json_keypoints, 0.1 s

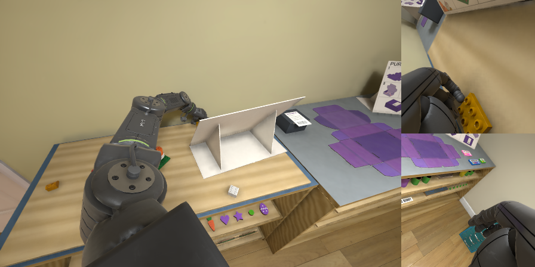R 502 -349 337, 0 0 -100, 100 0 0, 81, tips 13 -10 103, 18 89 104, 3 90 105, -11 90 102, -24 88 86. L 502 642 12, 13 22 -97, -87 49 -1, 32, tips 14 -8 92, 13 -69 93, 5 -37 63, -8 -34 56, -18 -33 50. Base. Head 55 42. Camera 99 68 571, 43 61 -67, 82 -58 0
{"right": {"points": [501.4, -349.3, 457.2, 451.6, -349.3, 337.0, 552.2, -349.3, 337.4], "thumb": [12.5, -10.4, 103.3], "index": [17.7, 89.0, 104.3], "middle": [3.3, 89.6, 105.3], "ring": [-10.5, 89.9, 102.2], "little": [-23.7, 87.8, 85.8]}, "left": {"points": [486.7, 616.0, 128.4, 479.9, 654.9, 12.1, 525.1, 629.3, 12.5], "thumb": [13.9, -8.0, 91.7], "index": [12.7, -68.5, 92.9], "middle": [5.2, -36.5, 62.8], "ring": [-8.2, -33.8, 55.5], "little": [-18.1, -33.0, 49.9]}, "base": [0.0, 0.0, 0.000], "head": [0.957, 0.733]}

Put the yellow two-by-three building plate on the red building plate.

{"right": {"points": [502.5, -348.8, 456.9, 452.6, -348.9, 336.8, 553.2, -348.8, 337.1]}, "left": {"points": [488.7, 615.2, 124.9, 484.2, 652.5, 8.7, 523.7, 630.2, 8.8], "thumb": [13.5, -13.7, 90.8], "index": [12.7, -66.6, 91.9], "middle": [5.2, -36.5, 63.2], "ring": [-8.2, -33.9, 55.9], "little": [-18.2, -33.1, 50.2]}, "base": [-0.1, 0.1, 0.000]}
